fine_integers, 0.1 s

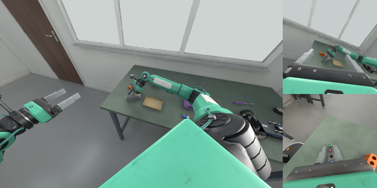R 628 -277 855, 18 69 -70, 97 -25 0, 24. L 522 41 1129, 44 -90 -7, -87 -44 22, 110. Camera 122 -48 1404, 59 -41 -70, -57 -82 0
62768,-27702,85452,-19923,-15476,-8431,2425,52205,4084,112931,16541,-7883,13357,11000

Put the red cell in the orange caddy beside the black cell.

62767,-27682,85070,-19929,-15477,-8431,2425,52189,4087,112945,16529,-7885,13370,11000
